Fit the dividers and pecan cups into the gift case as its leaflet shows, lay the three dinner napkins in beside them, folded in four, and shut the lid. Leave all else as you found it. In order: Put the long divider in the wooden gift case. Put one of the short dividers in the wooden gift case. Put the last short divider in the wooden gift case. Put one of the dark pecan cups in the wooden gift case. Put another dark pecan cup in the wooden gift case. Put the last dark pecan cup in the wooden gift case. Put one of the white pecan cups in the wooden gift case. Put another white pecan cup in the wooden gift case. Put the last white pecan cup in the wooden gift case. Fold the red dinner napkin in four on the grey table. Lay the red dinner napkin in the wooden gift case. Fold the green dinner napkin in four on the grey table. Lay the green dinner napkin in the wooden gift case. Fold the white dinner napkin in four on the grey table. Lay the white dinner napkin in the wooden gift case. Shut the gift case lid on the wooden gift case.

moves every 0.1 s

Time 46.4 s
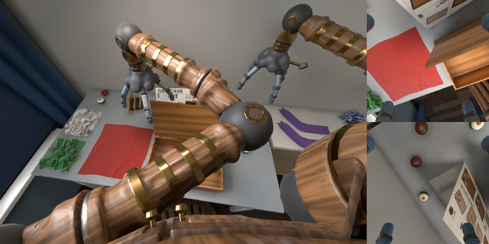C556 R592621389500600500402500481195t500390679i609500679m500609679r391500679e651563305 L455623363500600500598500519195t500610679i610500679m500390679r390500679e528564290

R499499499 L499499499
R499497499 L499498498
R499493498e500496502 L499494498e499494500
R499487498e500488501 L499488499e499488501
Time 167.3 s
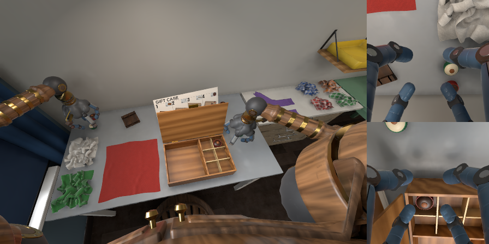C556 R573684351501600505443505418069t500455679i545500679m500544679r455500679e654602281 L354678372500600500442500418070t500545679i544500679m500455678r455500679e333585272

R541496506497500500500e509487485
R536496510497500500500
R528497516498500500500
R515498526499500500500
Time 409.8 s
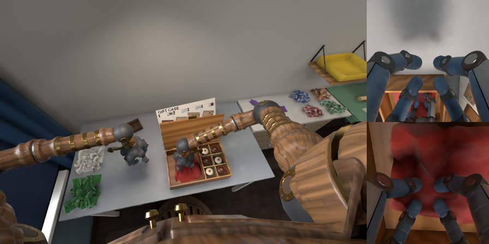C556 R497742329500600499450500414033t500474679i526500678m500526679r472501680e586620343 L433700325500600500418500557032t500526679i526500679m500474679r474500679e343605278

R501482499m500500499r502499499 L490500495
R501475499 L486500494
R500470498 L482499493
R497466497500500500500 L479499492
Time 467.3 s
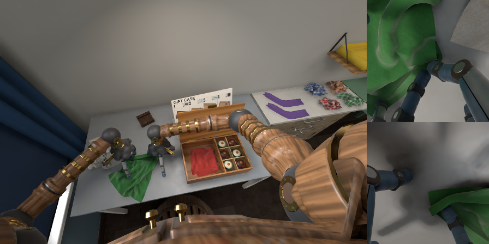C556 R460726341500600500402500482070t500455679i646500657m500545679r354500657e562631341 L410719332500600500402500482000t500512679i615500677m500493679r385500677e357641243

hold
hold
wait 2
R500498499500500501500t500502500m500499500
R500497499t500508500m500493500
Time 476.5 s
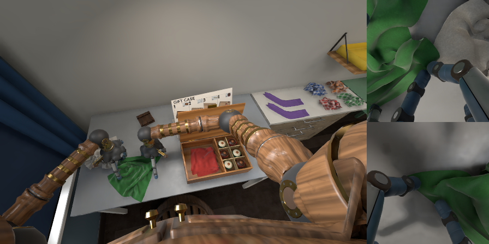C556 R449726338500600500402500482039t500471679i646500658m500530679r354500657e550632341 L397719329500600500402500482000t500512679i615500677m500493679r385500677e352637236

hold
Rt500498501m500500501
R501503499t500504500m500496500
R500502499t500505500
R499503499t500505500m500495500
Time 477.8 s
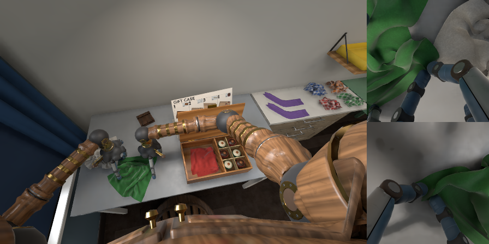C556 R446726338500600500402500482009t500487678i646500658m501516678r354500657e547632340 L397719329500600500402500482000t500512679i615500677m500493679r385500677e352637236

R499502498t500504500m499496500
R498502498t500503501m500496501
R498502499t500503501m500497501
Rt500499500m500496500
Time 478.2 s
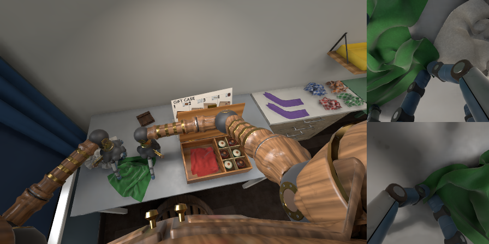C556 R444726337500600500402500482001t500491679i646500658m500511679r354500657e546632340 L397719329500600500402500482000t500512679i615500677m500493679r385500677e352637236

Rm500495500
R501503499t500503499m500498499
Rt500510496i497500503m500491494r503500502
Rt500516492i493500506m500483488r506500506
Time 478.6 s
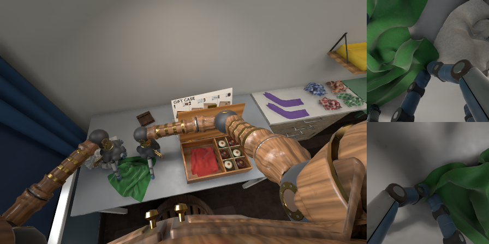C556 R444726338500600500402500482000t500491679i645500658m500510679r355500658e546632340 L397719329500600500402500482000t500512679i615500677m500493679r385500677e352637236

Rt500517490i492500506m500477485r508500506
Ri492500506r508500506
Rt500516490i492500506r508500506
R502501499i492500505r508500505 L501498499
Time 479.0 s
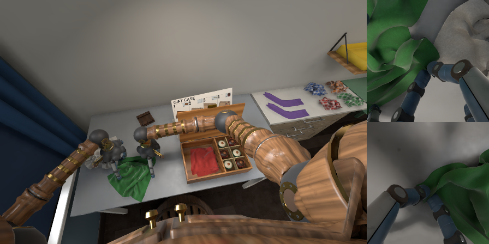C556 R444726337500600500402500482000t500491679i636500665m500510679r363500665e546632340 L397719329500600500402500482000t500512679i615500677m500493679r385500677e352637236

R502499498i492500505r508500505 L502496499
R503495498i492500505r508500505 L503494499
R504491498i492500505r508500505 L504491498
R505487498i491500505r509500505 L505489497
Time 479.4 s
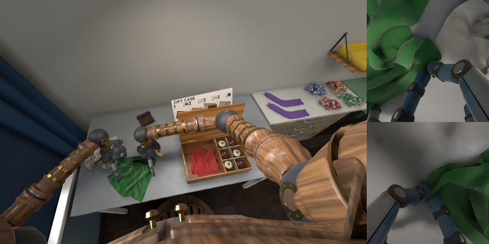C556 R445724337500600500402500482000t500491679i625500672m500510679r374500672e547632340 L398717329500600500402500482000t500512679i615500677m500493679r385500677e352636236

R506484498i492500504r509500504 L505487497
R506482498i494500503r507500503e504492506 L505486497
R506481498i496500502r504500502 L506486498
R506481498 L506486497
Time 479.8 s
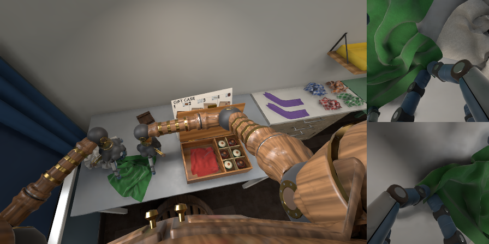C556 R447717336500600500402500482000t500491679i617500677m500510679r383500676e550629343 L400711328500600500402500482000t500512679i615500677m500493679r385500677e351636236

R507482498 L507485496
R508483497 L508485496
R508483496 L508486496
R509482496 L508487496
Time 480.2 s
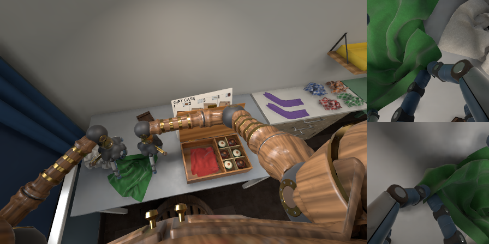C556 R450709335500600500402500482000t500491679i616500677m500510679r384500677e554628344 L402705327500600501402500482000t500512679i615500677m500493679r385500677e350635236

R510483496 L508487496
R510483496 L508487496
R509483496e506493505 L509486495
R510483496e506492505 L509487495
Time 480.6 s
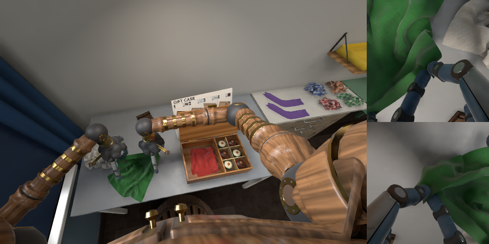C556 R454702334499600500402500482000t500491679i616500677m500510679r384500677e558625346 L406699325500600500402500482000t500512679i615500677m500493679r385500677e350634237

R510484495e506494504 L509487495
R510484495 L509487495
R510484496 L509487495
R509485496 L508488496e497495507
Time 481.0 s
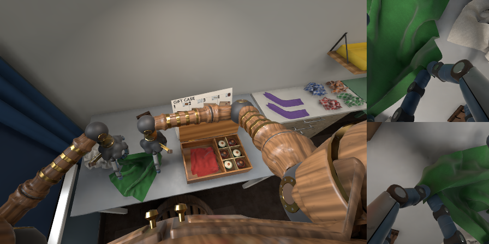C556 R458694332499600500402500482000t500491679i616500677m500510679r384500677e561623347 L409693323500600501402500482000t500512679i615500677m500493679r385500677e350634238

R508487496 L507489496e493491508
R507489496 L505492496e492489509
R506492497 L505494497e493491508
R504494498 L504495498
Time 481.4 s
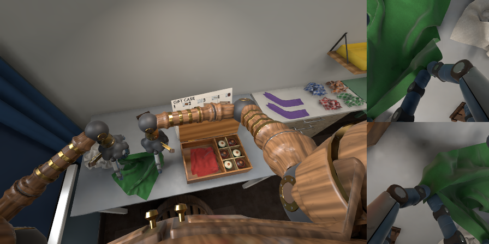C556 R461690331500600500402500482000t500491679i616500677m500510679r384500677e563622348 L411690322500600500402500482000t500512679i615500677m500493679r385500677e347630241

R503496499
hold
L501499499
hold
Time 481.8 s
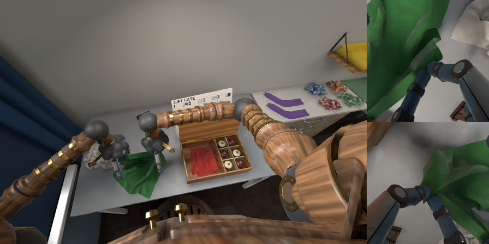C556 R461689330500600500402500482000t500491679i616500677m500510679r384500677e564621348 L412689322500600500402500482000t500512679i615500677m500493679r385500677e346630241

hold
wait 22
R501497499e499496501 L501496499e500497501
R501491499e499491501 L501491499e500491501
R502486499e499486500 L501486499e500486502
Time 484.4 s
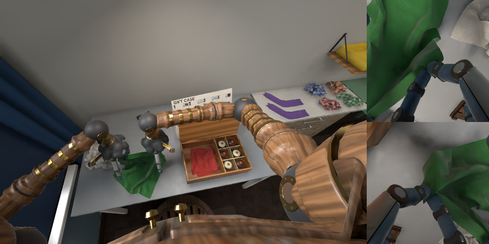C556 R461689330500600500402500482000t500491679i616500677m500510679r384500677e564621348 L412689322500600500402500482000t500512679i615500677m500493679r385500677e346630241

R502481499e500482500 L501481499e500482502
R501476499e499479501 L501476499e500479502
R501474499e499477501 L501473499e499478503
R501477499e499479501 L501476499e500479502
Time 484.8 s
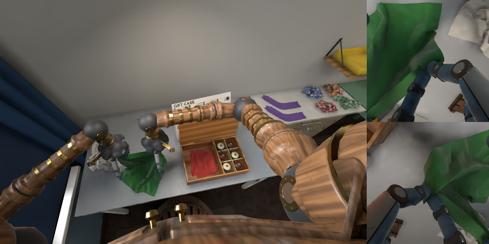C556 R461687330500600500402500482000t500491679i616500677m500510679r384500677e563621348 L412688322500600500402500482000t500512679i615500677m500493679r385500677e346629242

R501478499e499479500 L501478499e500480502
R501480499e499480500 L501480499e500480502
R502480500e500480500 L502480499e500480502
R502479499e500480500 L502479499e501480502
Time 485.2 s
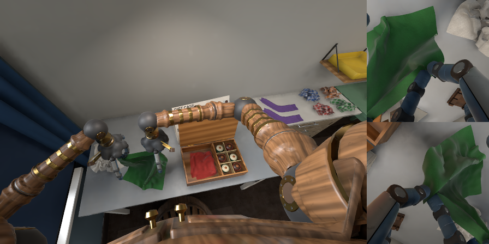C556 R461687330500600500402500482000t500491679i616500677m500510679r384500677e564619348 L412688322500600500402500482000t500512679i615500677m500493679r385500677e346628242

R502478499e499479500 L501478499e500480502
R501480499e499480500 L501480499e500480502
R501480499e499480500 L501480499e500480502
R501480499e499480500 L501480500e501480502
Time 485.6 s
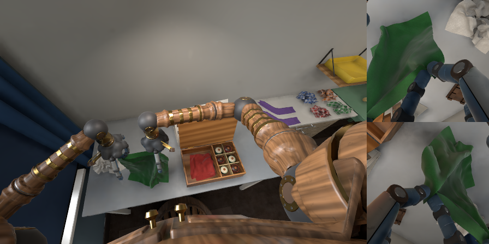C556 R461687330500600500402500482000t500491679i616500677m500510679r384500677e563621348 L412687322500600500402500482000t500512679i615500677m500493679r385500677e346629242

R502480499e499479500 L501480499e501480502
R502479499e500479500 L501479499e500480502
R502479499e499480500 L501479499e500480502
R501480499e499480500 L502479499e500480502
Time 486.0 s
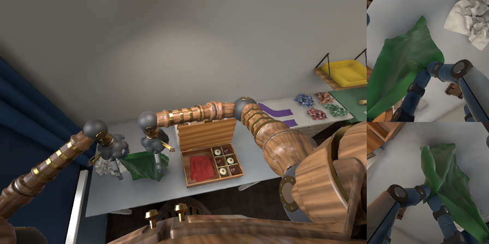C556 R461687330500600500402500482000t500491679i616500677m500510679r384500677e564619348 L412688322500600500402500482000t500512679i615500677m500493679r385500677e346628242

R501480499e499479500 L502479499e500480502
R501481499e499480500 L501481499e501480501
R502485499e500481499 L501486499e501481500
R502491499e500488499 L501491499e501488500
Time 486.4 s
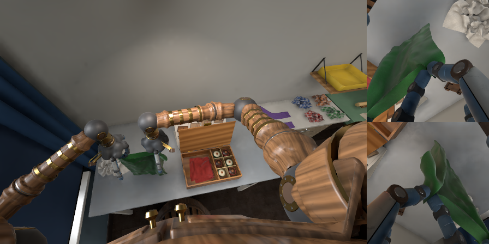C556 R461689330500600500402500482000t500491679i616500677m500510679r384500677e564621348 L412689322500600500402500482000t500512679i615500677m500493679r385500677e346630241

hold
hold
hold
hold
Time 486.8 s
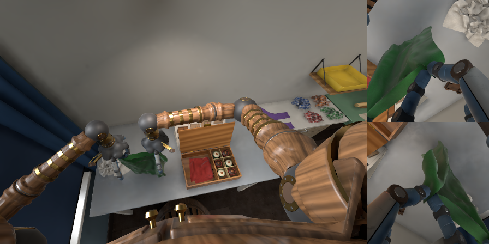C556 R461689330500600500402500482000t500491679i616500677m500510679r384500677e564621348 L412689322500600500402500482000t500512679i615500677m500493679r385500677e347630241

hold
hold
hold
hold
hold
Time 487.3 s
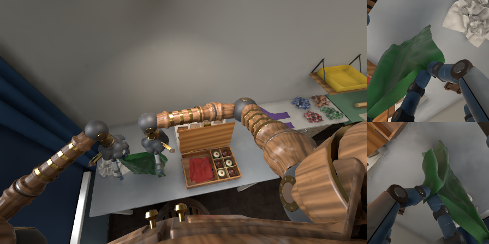C556 R461689330500600500402500482000t500491679i616500677m500510679r384500677e564621348 L412689322500600500402500482000t500512679i615500677m500493679r385500677e347630241

hold
R502499498 L502499498
R503499497 L502499496
R504499495 L503499494
R505499492 L504498492
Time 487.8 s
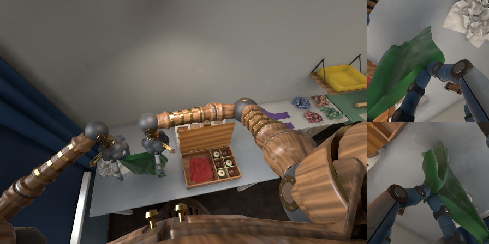C556 R462689329500600500402500482000t500491679i616500677m500510679r384500677e564621347 L412689320500600500402500482000t500512679i615500677m500493679r385500677e347630240

R506499489 L505498490
R507499488 L506499488
R507499486 L507499485
R508499485 L507499484
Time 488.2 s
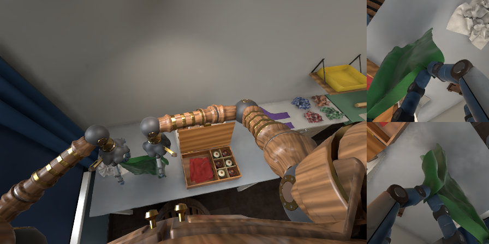C556 R464689324500600500402500482000t500491679i616500677m500510679r384500677e566623346 L414689316500600500402500482000t500512679i615500677m500493679r385500677e346630237

R508499485 L507499484
R508500485 L507499485
R508500485 L507499485e494492499
R509499485500500499500 L507499485e488484503
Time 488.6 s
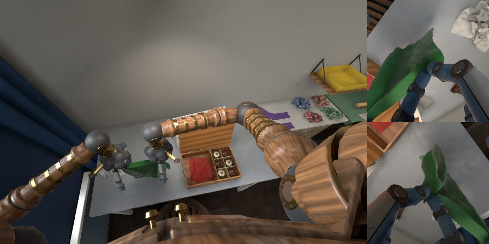C556 R467689318500600500402500482000t500491679i616500677m500510679r384500677e567625345 L417689309500600501402500482000t500512679i615500677m500493679r385500677e345629234

R509499485 L507499484e491488501
R508499485 L506499484
R508499484 L506498484
R509500485 L507498485
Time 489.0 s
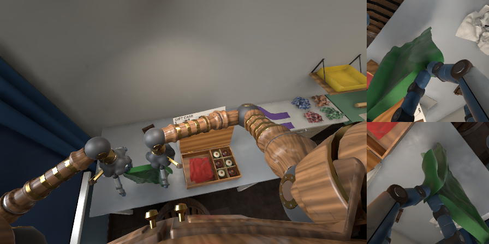C556 R470689312500600500402500482000t500491679i616500677m500510679r384500677e568626344 L419689302500600501402500482000t500512679i615500677m500493679r385500677e343625232

R509500486 L507499486
R508499487 L506500487
R506499489 L505499489
R505500492 L503499491
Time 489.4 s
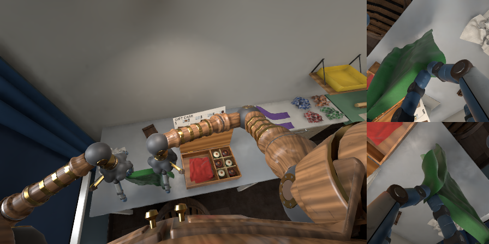C556 R472689306500600500402500482000t500491679i616500677m500510679r384500677e569628342 L422689297500600501402500482000t500512679i615500677m500493679r385500677e342625230

R504500495 L502500494
R503499496 L502499496
hold
hold
